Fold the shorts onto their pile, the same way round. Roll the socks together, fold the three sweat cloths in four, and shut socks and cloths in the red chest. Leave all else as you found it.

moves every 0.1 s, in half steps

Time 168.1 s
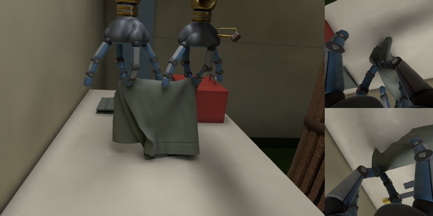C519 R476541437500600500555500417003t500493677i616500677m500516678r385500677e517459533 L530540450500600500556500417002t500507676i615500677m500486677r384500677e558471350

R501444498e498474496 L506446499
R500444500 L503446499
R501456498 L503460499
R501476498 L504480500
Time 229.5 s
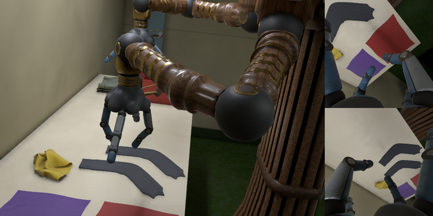C521 R479600626501600500485500401050t500466679i646500658m500536679r355500658e536535713 L483621483500600500599500484038t500529678i645500658m500472678r354500657e544559399

R484548475499532502500t500504500m500495500 L543524562500512500500i501500500
R484548475499534502500t500501500m500499500e472524478 L541524561500512500500t500502501r497500497
R482548476499534502500t500507498i498500502m500494497r502500502 L541526561502510501500r497500497
R482550476499532502500t500501500i500500499m500498500r499500500 L539526560502510501500r497500497
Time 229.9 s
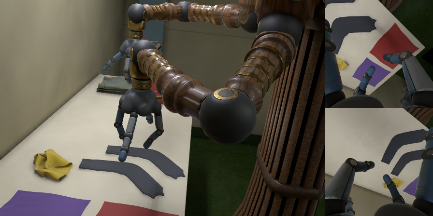C521 R475612620500600500460500408041t500470679i646500658m500531678r355500658e530540708 L492627497500600500597500476039t500530679i646500657m500471679r359500662e537564403

R480550473499532502500t500504498i499500501m500494498r501500501 L539526560500512500500
R480548473500532500500t500507497i496500503m500489496r506500505 L541526561501512498500r497500497
R482548476500532500500t500498501i504500496m500501501r500500499 L541526561501510498500r497500498
R482548476501534503500t500496502i504500496r495500496 L539526560502510501500e460524538
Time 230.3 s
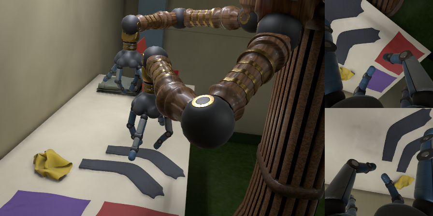C521 R470623614501600500438500421027t500476676i640500663m500523675r361500664e525549702 L500633510500600499595499468039t500530679i646500658m500471679r361500664e529570411

R482548474501534503500i505500496r497500497 L541526561502512501500r495500496
R482548474499532502500i505500496r497500497e480534473 L542526559500512500500r495500495
R482550474499532502500i505500496r495500496e482532474 L540528558500510500500r496500496
R485554477499532502500i502500498r495500496e485538473 L540538558500512500500r497500497
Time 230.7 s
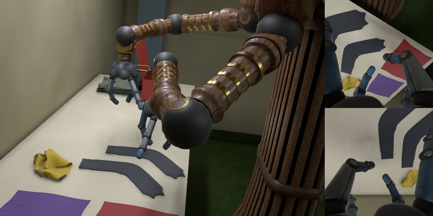C521 R465634608500600500420500440039t500470679i645500659m500529679r361500664e520556696 L508639523500600499592500460039t500530679i646500658m500471679r358500661e520576421

R491558479499532502500e490544475 L540548556502514501500r497500497
R492560482499534502500r495500496e493546474 L540552556502514501500r497500497
R491560479499534502500e494546472 L541552554500514500500r497500497
R491560479499532502500e496546473 L539552554500512500500r497500497
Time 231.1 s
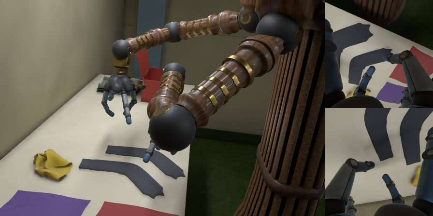C521 R463648604500600500407500463039t500470679i646500658m500529679r356500659e519566690 L517651536500600499587500450039t500530679i646500658m500471679r359500662e513585433

R491560479499532502500e496546471 L539550554502512501500r497500497
R491562479500532500500e495546468 L541550554503514499500
R493562480500532500500e497544469 L541552554503514499500r497500497
R493560480499532502500e499544470 L539552556502514501500r497500497
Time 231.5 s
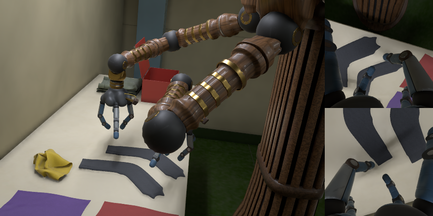C521 R460662599501600500401501487039t500470679i646500658m500529679r356500659e518576684 L525663548500600500581500442039t500530679i646500658m500471679r361500664e510593446

R493554480501530503500 L536548550502512501500r497500497
R495534490501518503500 L525530531500508500500
R500510496499506502500 Lr495500496
L503498499502500501500r494500495
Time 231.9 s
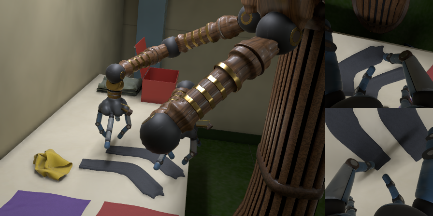C521 R459670597501600500400501502039t500470679i646500658m500529679r356500659e518582680 L530670555500600499577499437039t500530679i646500658m500471679r363500665e508598454

hold
Lr495500496
Lr495500496
R501498498 Lr495500496
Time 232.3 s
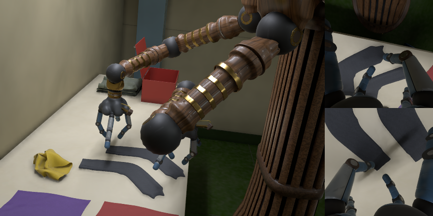C521 R459670596500600500400500502039t500470679i646500658m500529679r356500659e518582680 L530670555500600500578500437039t500530679i646500658m500471679r358500661e509598454

R500498496 L501498498r497500497
hold
Lr498500498
hold
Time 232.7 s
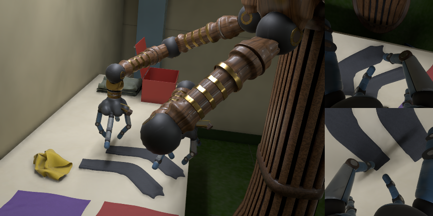C521 R458670596500600500400500502039t500470679i646500658m500529679r356500659e518582680 L530670555500600500578500437039t500530679i646500658m500471679r355500658e509598453

hold
R501520498 L502522501
R501542498 L501544503
R499550497 L501550503
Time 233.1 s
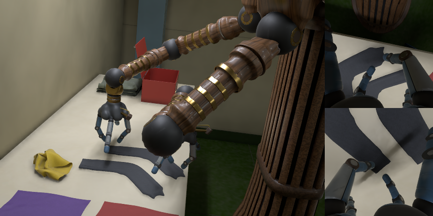C521 R458676596501600500400501502039t500470679i646500658m500529679r356500659e518584678 L530676555500600500578500437039t500530679i646500658m500471679r354500658e510600454

R499546497e499516485 L501546503
R503534497 L500534500
R502520501 L501520498
R503514499 L503516499
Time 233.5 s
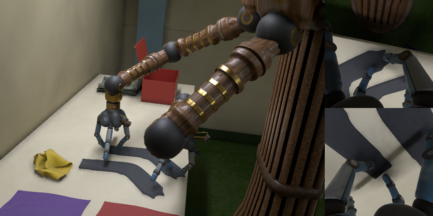C521 R458683595500600500400500502039t500470679i646500658m500529679r356500659e519587676 L530683555500600500578500437039t500530679i646500658m500471679r354500658e511602454

R503512499 L503514499
R502508501 L502508501
hold
hold
Lm500499500
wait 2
R503500499t500505500m500496500 L500500500t500495500m500504500
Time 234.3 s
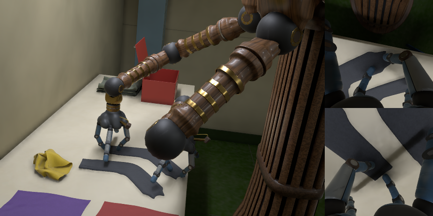C521 R458685595500600500400500502039t500471679i646500658m500529679r356500659e519588676 L530685555500600500578500437039t500530679i646500658m500471679r354500658e512602454

R504500500 L499500502
R507498498m500495500 L499498504t500495500m500504500
R507500498t500504500m500495500 L499498504t500495500m500505500
R506500500t500504500m500495500 L497500501t500495500
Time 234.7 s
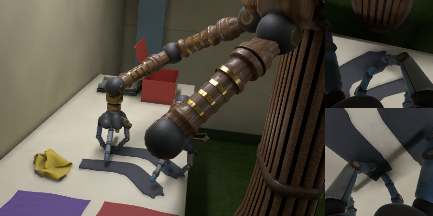C521 R459685595500600500400500502027t500477678i646500658m500524679r356500659e519588676 L529685556500600500578500437027t500523679i646500658m500476679r354500658e512602455

R506498500t500504500m500495500 L497500501t500495500m500505500
R506498500t500504500m500495500 L499500502t500495500m500505500
R507500498t500504500m500495500 L499500504t500495500m500505500
R507500498t500504500m500495500 Lt500495500m500505500
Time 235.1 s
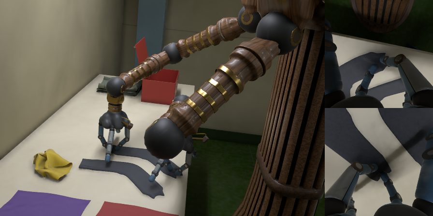C521 R460685595500600500400500502016t500482678i646500658m500518679r356500659e520589676 L528685557500600500578500437016t500517679i646500658m500482679r354500658e511602455

R506498500t500504501m500494500 L499500502t500495500m500505500
R506498500t500504501m500494500 L499500502t500495500m500505500
R504500500t500504500m500494499 L499500504t500495500m500505500
R504500500t500505500m500494500 L497500503t500494500m500505500
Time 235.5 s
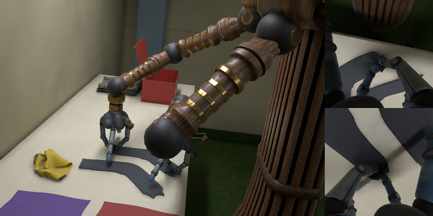C521 R461685595500600500400500502005t500487679i646500658m500512679r356500659e521589677 L527685557500600500578500437004t500511679i646500658m500487679r354500658e511602456

R506500500t500505500m500494500 Lt500494500m500505500
Rt500505500m500494500 L500500500t500494500m500505500
Rt500505500m500492501 Lt500493500m500506500
Rt500507500m500492500 Lm500507501
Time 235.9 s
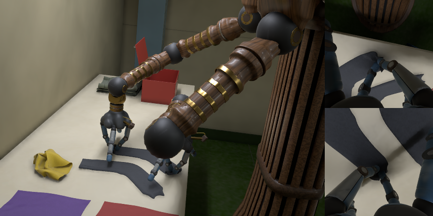C521 R461684595500600500400500502000t500489681i646500658m500508682r356500659e521589677 L527684557500600500578500437000t500507681i646500658m500490681r354500658e511602456

Rt500511494i498500502m500484492r500500499 Lt500491496m500509496r501500501
Rt500521487i493500506m500470483r503500503 Lt500483491i496500503m500521486r506500505
Rt500527481m500459473r507500506 Lt500475485i493500506m500530476r507500506
Ri492500506m500460474r508500506 Lt500473484i492500506m500533474r508500506
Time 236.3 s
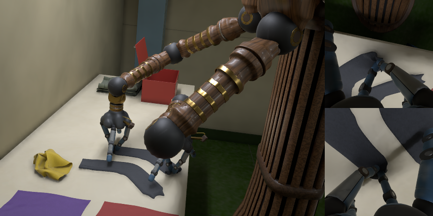C521 R461684595500600500400500502000t500489682i640500663m500506682r361500663e521589677 L527684558500600500578500437000t500504681i641500662m500491680r359500662e511602456

Ri492500506r509500506 Li492500506r508500506
Ri492500506r507500505 Li492500506r508500506
Ri492500505r508500505 Li492500505r508500505
R500494496i492500505r508500505 L499494497i492500505r508500505
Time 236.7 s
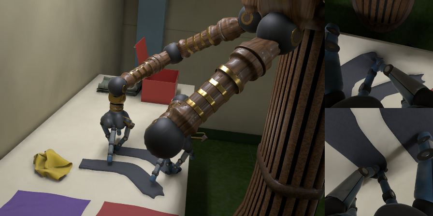C521 R461684595500600500400500502000t500489681i630500670m500506682r371500670e521589677 L527684557500600500578500437000t500503681i631500669m500490681r369500669e511602456

R498484493i492500505 L498482495i492500505r508500505
R497474490i492500505r506500503e486484497 L497472492i492500505r508500505
R497468490i492500504r505500503 L497470490i491500505r509500505
R497468490r505500502 L498472489i492500504r508500504
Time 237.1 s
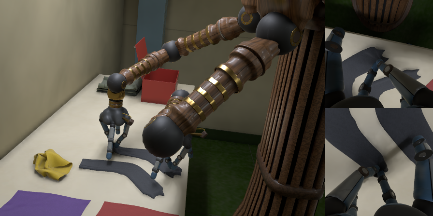C521 R460679593500600500400500502000t500489681i621500675m500506682r378500675e519586677 L526679556500600500578500437000t500503681i622500674m500490681r379500675e510600454

R497470492r504500502 L497470490i494500503
R495470490i496500502 L497470492i495500502r505500502e490482492
R495472490r503500501 L497472492t500501499i506500497m500504498r493500496e490482492
R498480493 L498482493t500503498i516500491r484500491
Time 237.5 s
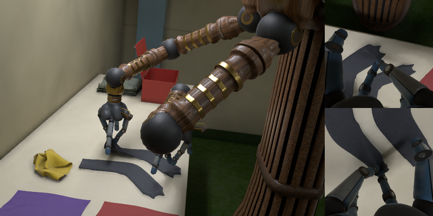C521 R459673591500600500400500502000t500489681i617500677m500506682r382500676e517584676 L525672554500600500578500437000t500505681i620500675m500490681r380500675e509597452

Rr503500501 Lt500503498i521500487m500504498r479500487
L502498501i518500488m500503498r482500488
Lt500495496i510500493m500508495r490500493
Lt500496498i500499500m500506497r500500501
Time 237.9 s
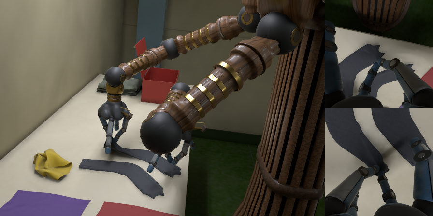C521 R459672591500600500400500502000t500489681i616500677m500506682r384500677e516583676 L525672554500600500578500437000t500508679i640500662m500492679r360500662e509597451

Lt500495498i496500503m500506497r505500504
L500504504t500497498m500505497
L496514522t500506499i501500499m500495499r500500499
L490524537t500520500i507500495m500483500r492500494
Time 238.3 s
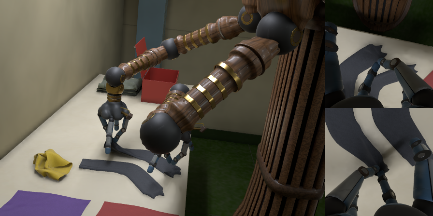C521 R459672591500600500400500502000t500489681i616500677m500506682r384500677e516583676 L524674557500600500578500437000t500510679i637500665m500491678r364500666e508598454

L488526542t500523500i510500492m500476501r489500491
L491526539m500477501
L496522522t500511499
L500518504t500505500r496500496
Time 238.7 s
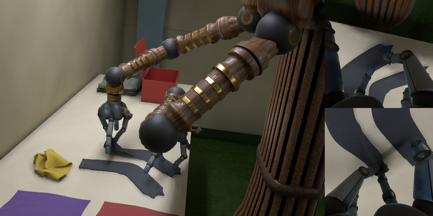C521 R459672591500600500400500502000t500489681i616500677m500506682r384500677e516583676 L522680564500600499578499437046t500532679i644500659m500467679r357500661e507602461

L503516499i502500498m500498500
R503498499 L501518498
L501518498
L503514499
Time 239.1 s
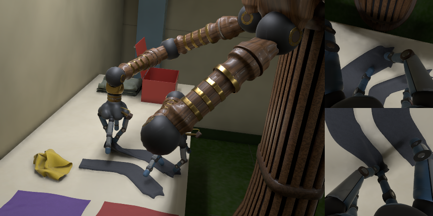C521 R459672591500600500400500502000t500489681i616500677m500506682r384500677e517583676 L522684563500600500578500437048t500534679i644500660m500466679r357500660e509603461

L503508499i503500497
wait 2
Lt500499500
Lt500496500i502500498m500503500r497500497
Lt500494500m500506500
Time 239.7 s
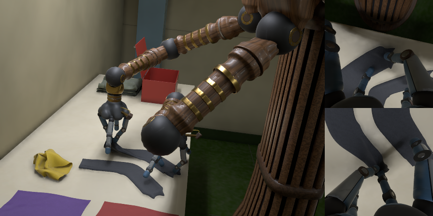C521 R459672591500600500400500502000t500489681i616500677m500506682r384500677e517583676 L522685563500600500578500437047t500533679i643500660m500467679r357500660e509603461

hold
Lt500494500m500506500
Lt500495500m500506500
Lt500495500m500506500
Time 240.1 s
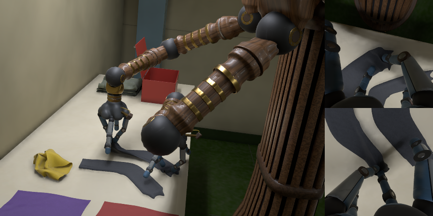C521 R459672591500600500400500502000t500489681i616500677m500506682r384500677e517583676 L522685563500600500578500437033t500526679i643500661m500473679r358500661e509603461

Lt500494500m500506500
Lt500495500m500506500
Lt500494500m500506500
Lt500494500m500506500
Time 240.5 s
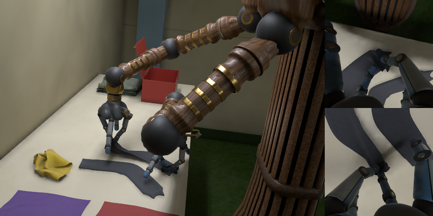C521 R459672591500600500400500502000t500489681i616500677m500506682r384500677e517583676 L522684563500600500578500437020t500519679i643500661m500480679r358500661e509603461

Lt500494500m500506500
Lt500494499m500506499
Lt500494499m500507499
Lt500495500m500506500
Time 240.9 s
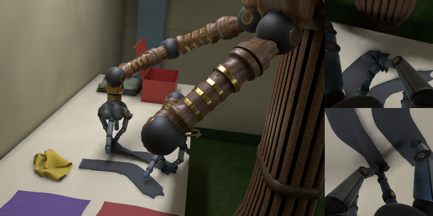C521 R459672591500600500400500502000t500489681i616500677m499506682r384500677e517583676 L522685563500600500578500437006t500512679i643500661m500486679r358500661e509603461

Lt500496500m500506500
Lt500495500m500506499
Lt500494499m501508501
Lt500492500m500502499
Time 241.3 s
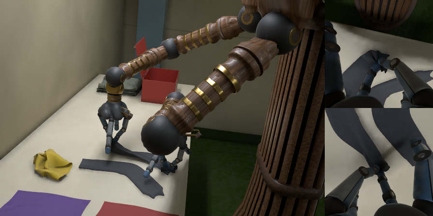C521 R459672591500600500400500502000t500489681i616500677m499506682r384500677e517583676 L522684563500600500578500437001t500510681i643500661m500490681r358500661e509603461

Lt500488494i502500498m500515491r498500498
Lt500478487i498500501m500529483r501500501
Lt500474481i495500504m501541475r505500504
Li493500506r507500506
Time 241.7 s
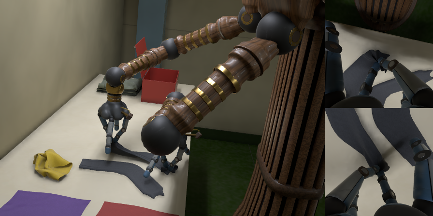C521 R459672591500600500400500502000t500489681i616500677m499506682r384500677e517583676 L522684563500600500578500437000t500511682i637500665m499493682r360500663e509603461

L503504499i494500504r508500506
Lt500470481i496500503r507500505
Li496500502r505500503
Li494500503r502500501
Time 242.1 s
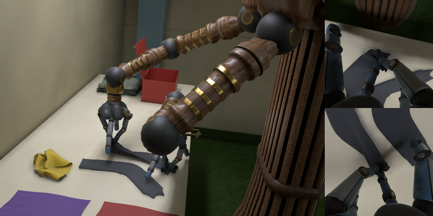C521 R459672591500600500400500502000t500489681i616500677m499506682r384500677e517583676 L522684564500600500578500437000t500512683i631500669m499495682r372500671e509603461

Li496500502
Li493500504
Li492500504
hold
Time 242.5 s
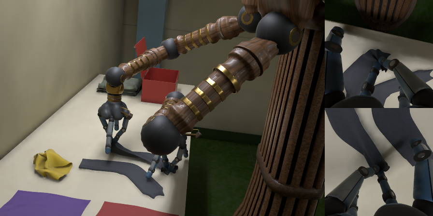C521 R459672591500600500400500502000t500489681i616500677m499506682r384500677e517583676 L522684564500600500578500437000t500512683i623500674m499495682r376500674e509603461

hold
Li495500502
hold
hold
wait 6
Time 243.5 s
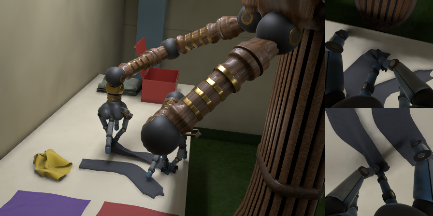C521 R459672591500600500400500502000t500489682i616500677m499506682r384500677e517583676 L522684564500600500578500437000t500512683i616500677m499495682r376500674e509603461

L500488494
L498472489e489482489
L494464487
L494462487
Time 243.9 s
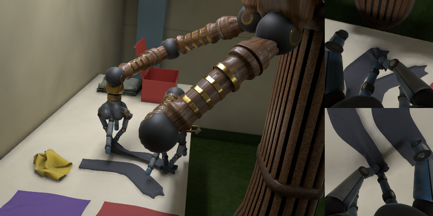C521 R459672591500600500400500502000t500489682i616500677m499506682r384500677e517583676 L520678561500600500578500437000t500512683i616500677m499495681r376500674e507600459

L496460488
L495464490
L498478495
hold
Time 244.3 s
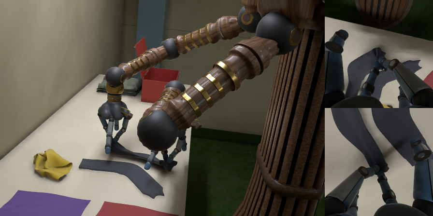C521 R459672591500600500400500502000t500489682i616500677m499506682r384500677e517583676 L519672560500600500578500437000t500512683i616500677m499495681r376500674e506597457

hold
hold
L503500499
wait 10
R494496483 L490496487
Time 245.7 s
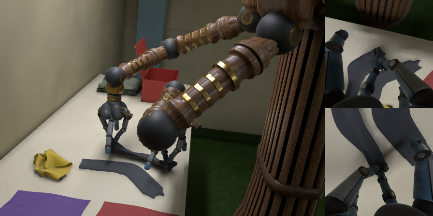C521 R459672591500600500400500502000t500489682i616500677m500506682r384500677e517583676 L519672559500600500578500437000t500512683i616500677m499495681r376500674e506597457

R485492466 L476492474
R484490459 L470490467
R484490459 L472492466
R484490459e472492461 L474492468
